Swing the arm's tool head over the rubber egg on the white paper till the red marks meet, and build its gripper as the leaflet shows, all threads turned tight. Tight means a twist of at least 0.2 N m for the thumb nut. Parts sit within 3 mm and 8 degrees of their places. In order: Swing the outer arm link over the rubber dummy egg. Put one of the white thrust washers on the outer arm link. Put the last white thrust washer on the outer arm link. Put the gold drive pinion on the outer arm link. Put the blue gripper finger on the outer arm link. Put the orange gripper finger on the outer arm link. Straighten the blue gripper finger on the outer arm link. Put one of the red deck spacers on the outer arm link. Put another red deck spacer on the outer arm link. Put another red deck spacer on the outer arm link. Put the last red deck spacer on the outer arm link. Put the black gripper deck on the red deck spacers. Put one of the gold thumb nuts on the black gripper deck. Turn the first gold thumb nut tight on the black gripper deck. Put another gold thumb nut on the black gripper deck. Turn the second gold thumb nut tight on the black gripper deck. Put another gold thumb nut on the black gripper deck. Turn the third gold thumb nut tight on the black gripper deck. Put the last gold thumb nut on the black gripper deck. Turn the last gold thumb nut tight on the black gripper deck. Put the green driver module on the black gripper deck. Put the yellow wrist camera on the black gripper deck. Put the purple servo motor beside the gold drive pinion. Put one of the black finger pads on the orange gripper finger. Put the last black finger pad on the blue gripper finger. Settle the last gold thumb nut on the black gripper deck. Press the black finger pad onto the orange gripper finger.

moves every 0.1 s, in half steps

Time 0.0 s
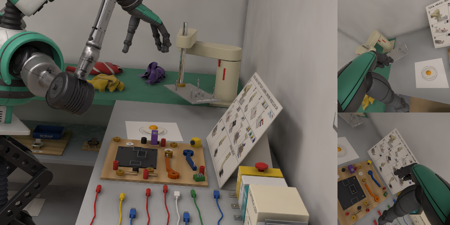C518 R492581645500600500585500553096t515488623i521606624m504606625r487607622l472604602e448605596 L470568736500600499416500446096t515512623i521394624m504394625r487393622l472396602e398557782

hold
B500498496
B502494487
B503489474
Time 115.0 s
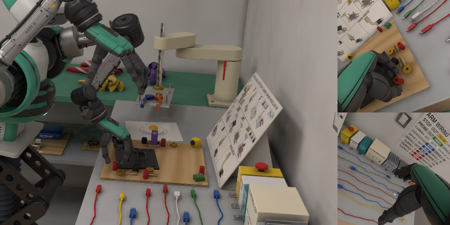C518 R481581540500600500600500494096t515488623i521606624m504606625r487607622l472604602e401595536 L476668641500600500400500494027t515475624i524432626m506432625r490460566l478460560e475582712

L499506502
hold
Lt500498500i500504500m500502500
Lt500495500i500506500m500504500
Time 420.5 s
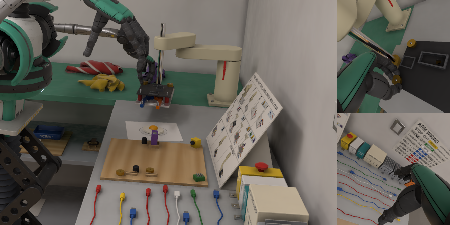C518 R480565540500600500600500493096t515488623i521606624m504606625r487607622l472604602e393571537 L490645798501600500429501430015t515470624i524438626m505441625r490457556l478458551e386597791

Lt501488497i499508498m500504499r500499500
Lt500501500i500501500m500501500r500501500
Li500499500m500499500
L500500500t500502500i500499500m500498500
Lt500502500i500498500
Lt500502500i500497500m500497500
Lt500507500i500490499m500490500r500500503l500502502
Lt500504500r500501503l501503503
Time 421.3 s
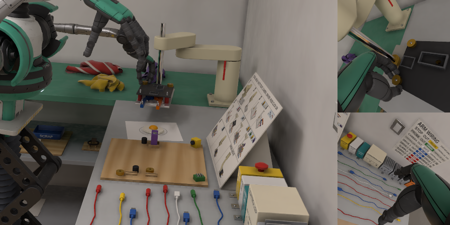C518 R480565540500600500600500493096t515488623i521606624m504606625r487607622l472604602e393571537 L490645798501600500429501430025t515474625i524433626m505436625r490458556l478459552e386597791

Li500494499m501493500r500502507l500502505
Li500500499m501498500
L500498500500484500500i500502500r500500504l500500503
L500496500500452500500r500499503
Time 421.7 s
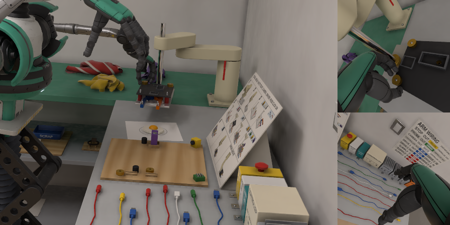C518 R480565540500600500600500493096t515488623i521606624m504606625r487607622l472604602e393571537 L490645798501600500432501427033t515477625i524428625m506429625r490460563l478461557e387596791

L501498498500422500500r500500502l501500502e565482511
L502500501499402502500i500501500r500500502
L502498501499394502500l501500502
L500498500500390500500
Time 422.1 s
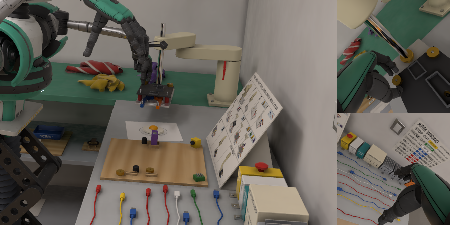C518 R480565540500600500600500493096t515488623i521606624m504606625r487607622l472604602e393572537 L490645798501600499490499400033t515477625i524429625m506429625r490460565l479461559e403591793

L500500500500396500500l500500501
L500500500500408503500
L500500500500434503500
L501500498500468500500
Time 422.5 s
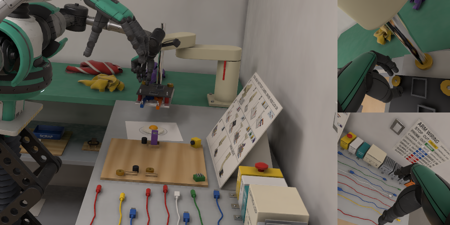C518 R480565540500600500600500493096t515488623i521606624m504606625r487607622l472604602e393572537 L490645798501600500552500415033t515477625i524429625m506429625r490460566l479461559e420586790

hold
hold
L498498499
L498498499t500497500i500503500m500503500
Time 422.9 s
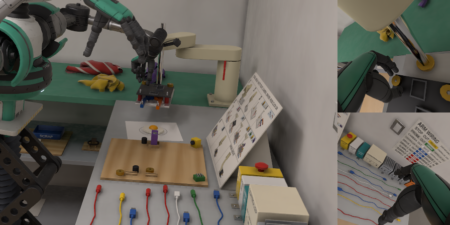C518 R480565540500600500600500493096t515488623i521606624m504606625r487607622l472604602e393572537 L490645798502600500556499417033t515477625i524429625m506429625r490460566l479461559e421586790

Lt500491500i500509500m500509500
L500498500t500488500i500512500m500512500
Lt500495499i499502499m500502499
Lt501488496i499504498m500503497r500500498l500500498
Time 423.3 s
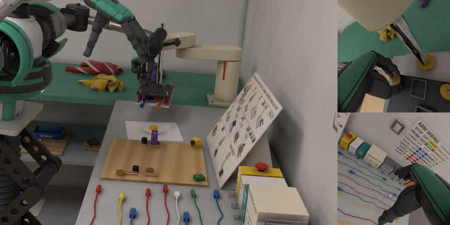C518 R480565540500600500600500493096t515488623i521606624m504606625r487607622l472604602e393572537 L490644798502600500556499417019t515471625i524438626m506437626r490460566l479461559e420586790

Lt502477491i498508496m499508495r500500497l501500497
Lt503471488i498513495m499512494
L500498500500510500500t502478491i498510496m499510496r500500497l501499497
L498498499500522500500t502477491i498512496m500511496r500500497
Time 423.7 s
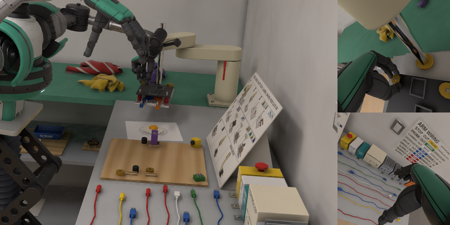C518 R480565540500600500600500493096t515488623i521606624m504606625r487607622l472604602e393572537 L490645798501600500553499415015t515468623i523437624m505437624r490460563l479461556e420586790

L497498500500528500500l500500498
L499498502500528500500t501477491i498513496r500500497l500500498
L500498500500524500500t500474490i498514496m500511496l500500498
L500498500500520500500t499473489i498514495m500511495r500499497l500499498
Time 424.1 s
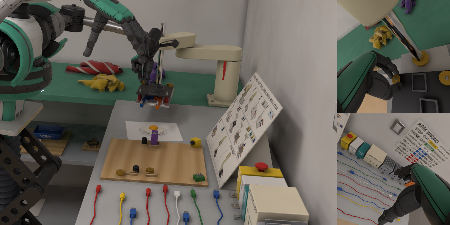C518 R480565540500600500600500493096t515488623i521606624m504606625r487607622l472604602e393571537 L490645798501600500536500407015t518468624i523437625m506438624r490460559l479460554e416587791

L500498500500518500500l500499498
L500498500500516500500t497473489
L500498500500516500500r499499498l500499499
L498498499500518500500
